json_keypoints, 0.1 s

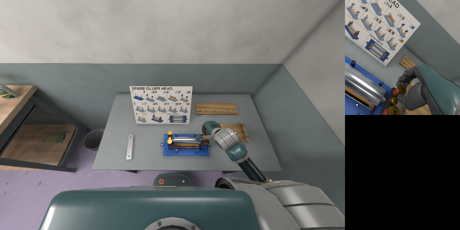R 367 -197 159, 0 0 -100, 100 3 0, 13, tips 9 32 123, 26 58 125, 6 63 125, -10 41 57, -22 41 52. Base. Head 0 60. Camera 118 -4 797, 51 0 -86, 0 -100 0
{"arm": {"points": [367.3, -197.3, 279.5, 350.3, -197.6, 159.5, 383.6, -196.6, 159.4], "thumb": [8.6, 32.3, 123.3], "index": [26.1, 58.3, 125.1], "middle": [6.3, 63.0, 124.9], "ring": [-9.6, 40.8, 57.2], "little": [-21.5, 40.5, 52.5]}, "base": [0.0, 0.0, 0.000], "head": [-0.001, 1.040]}

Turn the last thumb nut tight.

{"arm": {"points": [368.0, -197.0, 280.3, 357.8, -195.6, 160.3, 377.7, -198.2, 160.2], "thumb": [21.5, 56.8, 114.3], "index": [21.5, 47.4, 120.6], "middle": [5.6, 50.0, 119.4], "ring": [-10.1, 41.3, 56.6], "little": [-21.4, 41.1, 51.2]}}
